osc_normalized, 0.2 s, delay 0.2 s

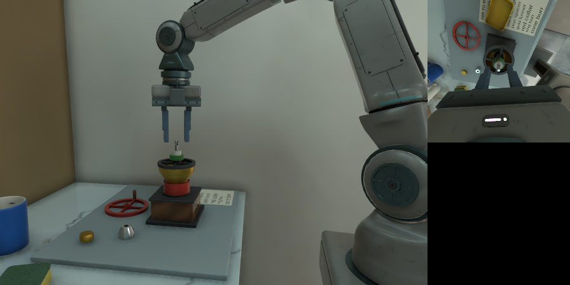R 510 -135 213, 0 0 -100, -91 -42 0, 37. Camera 258 504 316, 24 -96 -17, -97 -25 1

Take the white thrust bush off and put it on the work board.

[0.000, -0.001, -0.039, 0.000, 0.000, 0.000, 0.32]
